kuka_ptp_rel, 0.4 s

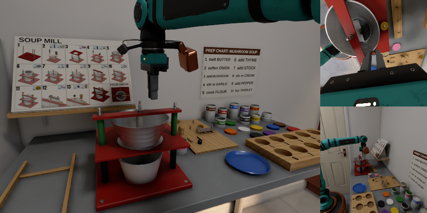R joints -21 -4 89 -1 94 101, 581 192 250, 1 -1 -100, 99 16 1, 14. Base. Camera 65 265 353, 95 -18 -26, -18 -98 1

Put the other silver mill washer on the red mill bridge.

PTP_REL {A1 -8.87, A2 0.99, A3 -5.33, A4 -0.04, A5 4.39, A6 8.85}
GRIP(9.4)
